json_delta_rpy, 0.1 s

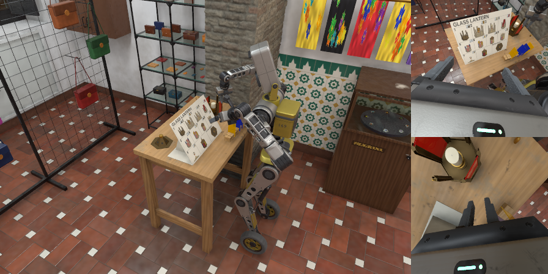R 433 -231 170, 6 -14 -99, -72 -69 6, 24. L 205 335 406, 66 -41 -63, -58 -81 -9, 110. Base. Camera -295 1506 1223, 36 -72 -59, -89 -45 -1

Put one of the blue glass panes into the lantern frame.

{"right": {"position": {"x": -14.8, "y": 5.2, "z": 1.4}, "rotation": {"roll": 0.7, "pitch": 0.5, "yaw": 3.9}}}
